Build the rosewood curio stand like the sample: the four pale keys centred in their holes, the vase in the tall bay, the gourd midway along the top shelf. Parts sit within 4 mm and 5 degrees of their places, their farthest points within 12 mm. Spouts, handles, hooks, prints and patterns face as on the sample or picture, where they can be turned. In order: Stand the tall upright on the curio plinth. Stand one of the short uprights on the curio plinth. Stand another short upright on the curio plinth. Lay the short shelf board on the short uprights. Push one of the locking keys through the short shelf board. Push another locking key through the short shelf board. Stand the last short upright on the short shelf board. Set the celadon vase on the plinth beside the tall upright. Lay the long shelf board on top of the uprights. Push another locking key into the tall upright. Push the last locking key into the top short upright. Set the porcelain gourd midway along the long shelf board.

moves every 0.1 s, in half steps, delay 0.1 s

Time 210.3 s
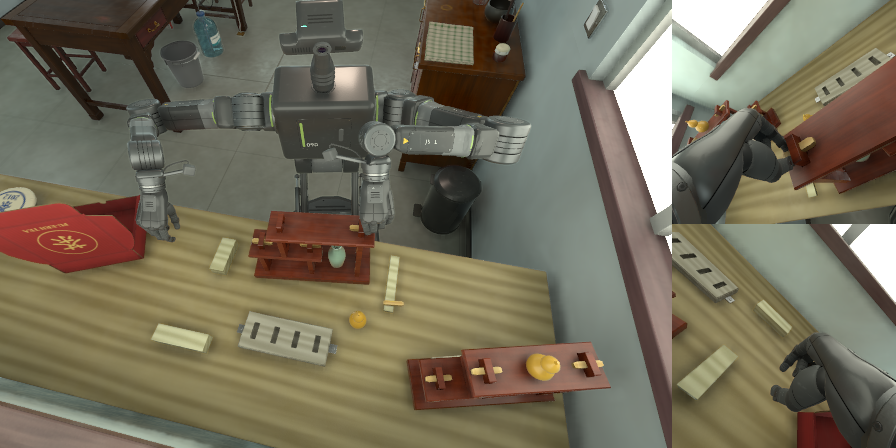C558 R386693362500600500494500400012t515527624i515566625m506544574r490540566l479539560e354671453 L519672354507600499504500600000t515464624i516443626m507455563r490457556l478458551e596634389

hold
Lt501493498i502509497
Lt500498499i500503499
Lt500501500i500499500
Lt500501500
Lt500501500i500498500
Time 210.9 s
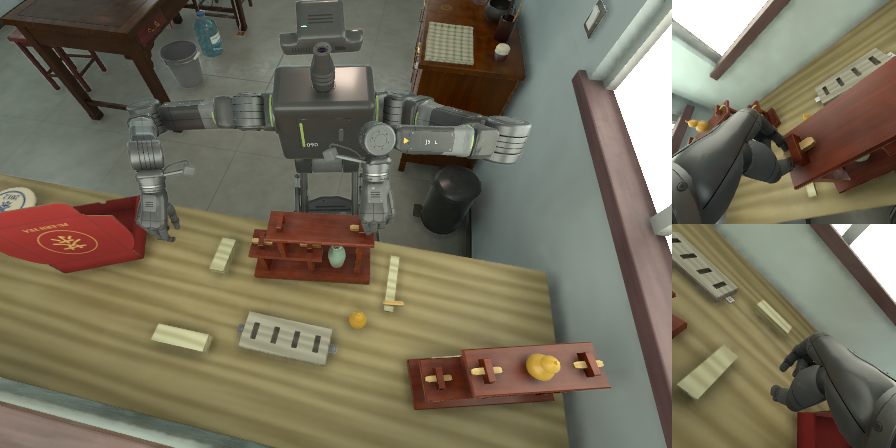C558 R386693362500600500494500400012t515527624i515566625m506544574r490540566l479539560e354671453 L519672354507600499504500600003t515466624i516442626m507455563r490457556l478458551e596634390

Lt500502500i499498500
Lt500506500i499493500m500500502r500501501l500501501
Lr500500503l500500503
Lt500503500m500501507r500501504l500501504
Lt500501500m500501504r500503505l501503504
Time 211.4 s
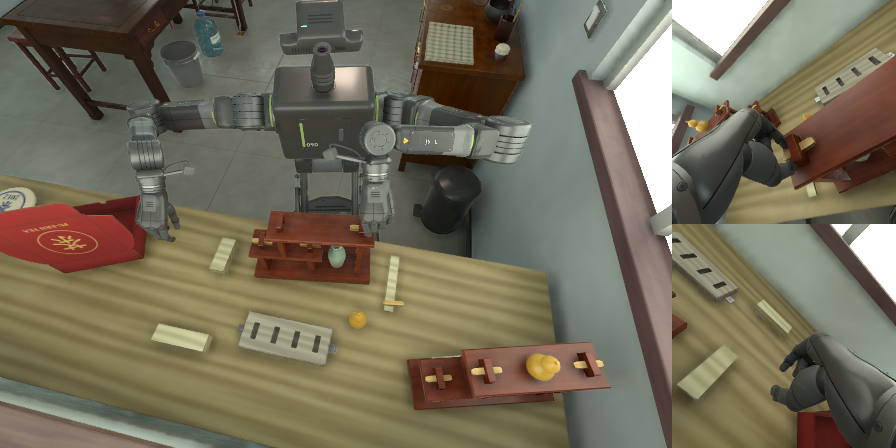C558 R386693362500600500494500400012t515527624i515566625m506544574r490540566l479539560e354671453 L519672354507600499505500600011t515472624i515435626m507455565r490457558l478459553e596634390

Li500500499m500503505r500502506l501502505
Lm499502504r500500504
L504494500r500499503
L508476498r500500502l500500502e503484510
L518460490m500499501
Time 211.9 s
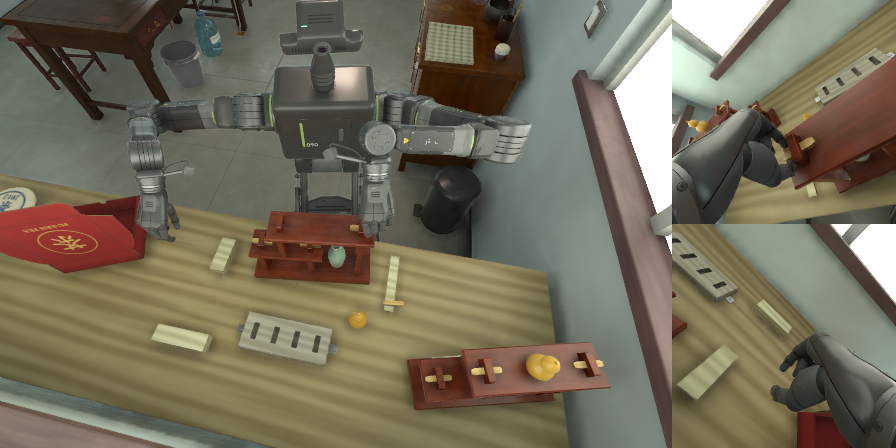C558 R386693362500600500494500400012t515527624i515566625m506544574r490540566l479539560e354671453 L520671354507600499505500600010t515472624i515435625m506458572r490459564l479461558e596634390

L539472467499500503500m500499501
L561504440500502504500
L572536420501502506500m500499501
L570556416501502506500m500499501
L563570423500502504500m500499501
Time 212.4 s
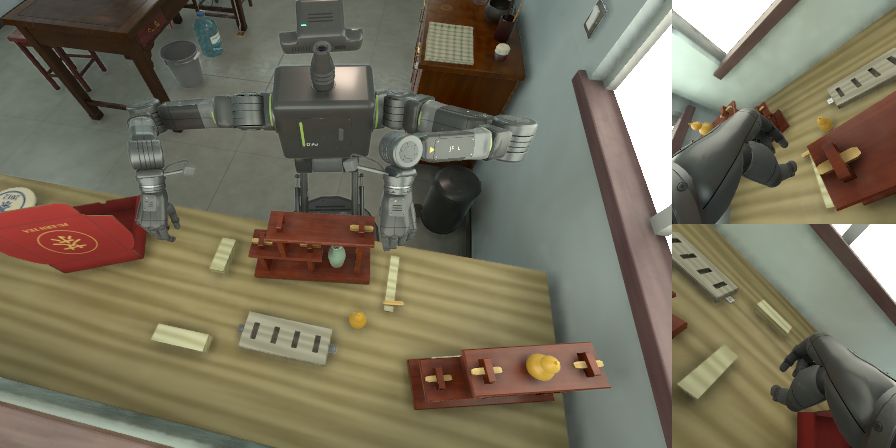C558 R386693362500600500494500400012t515527624i515566625m506544574r490540566l479539560e354671453 L531671341504600500505500600011t515472624i515434625m506457573r490459566l478461560e602637394

L556578431498502505500m500499501
L549588439e522546511
L541596450499502503500
L528604464499502503500
L520612478
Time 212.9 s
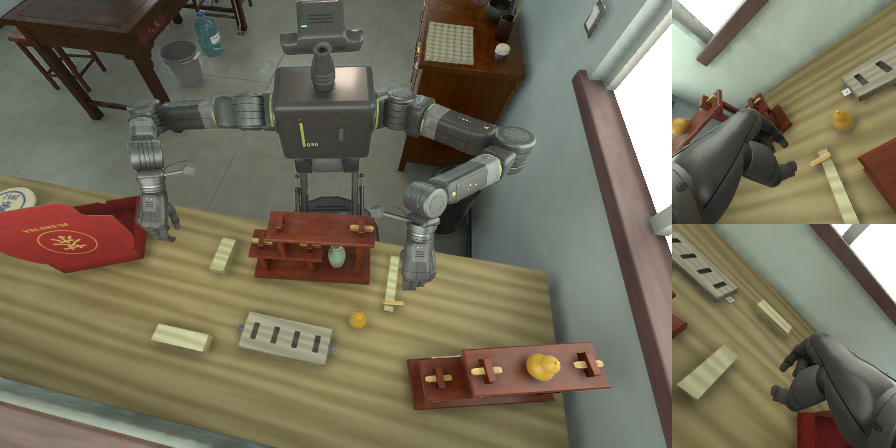C558 R386693362500600500494500400012t515527624i515566625m506544574r490540566l479539560e354671453 L543692326501600500507500600012t515472624i515434625m506456574r490459566l478461560e608650396

L513616486
L510614492e502544499
L505594497e499534498
L502568499e499524498
L500536500
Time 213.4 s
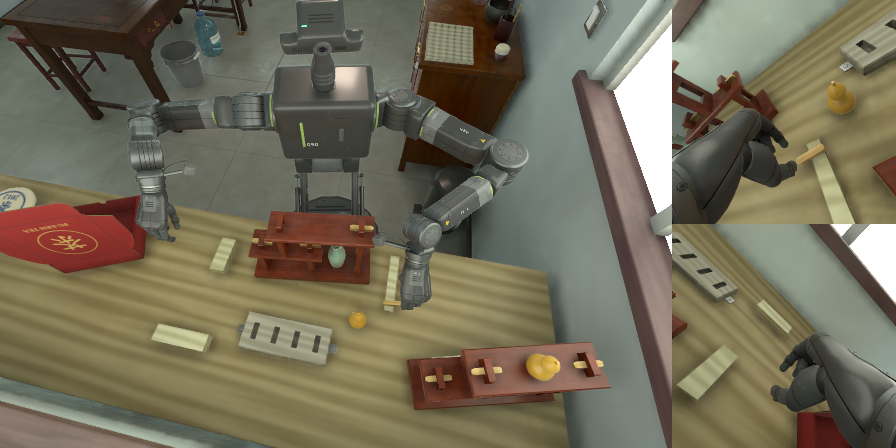C558 R386693362500600500494500400012t515527624i515566625m506544574r490540566l479539560e354671453 L545718323500600500507500600012t515472624i515434625m506456574r490459566l478461560e609661396

hold
hold
L501498502
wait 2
L503514501
L503528501
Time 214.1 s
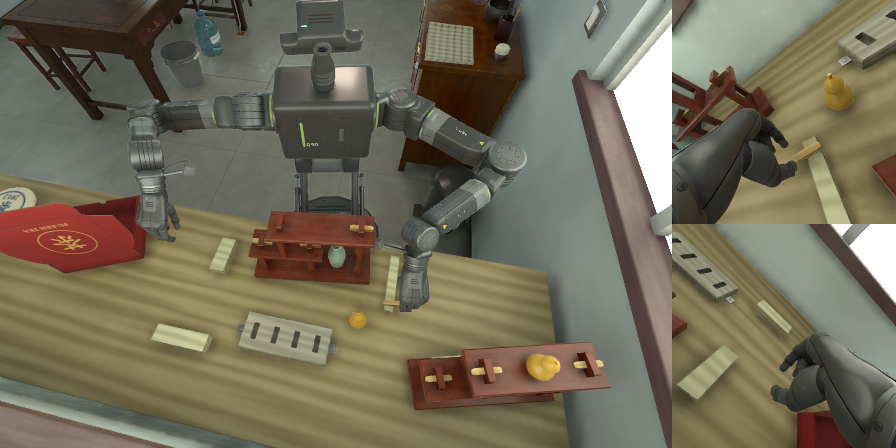C558 R386693362500600500494500400012t515527624i515566625m506544574r490540566l479539560e354671453 L545722323500600500507500600012t515472624i515434625m506456574r490459566l478461560e609663396

L501534502501500502500
L500526500
L501516502
hold
hold
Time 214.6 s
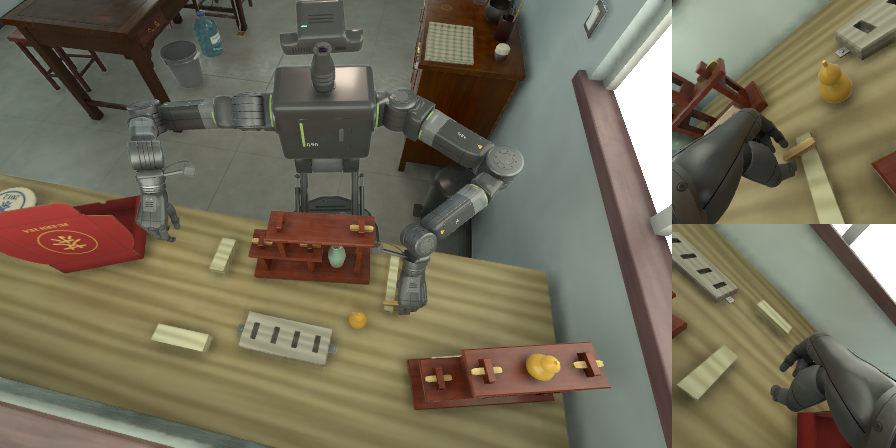C558 R386693362500600500494500400012t515527624i515566625m506544574r490540566l479539560e354671453 L545728323500600500507500600012t515472624i515434625m506456574r490459566l478461560e609666396

hold
Lt500497500i500502500
Lt500495500i500504500
Lt500495500
Lt500495500i500504500
Lt500495500i500504500
Lt500495500i500504500
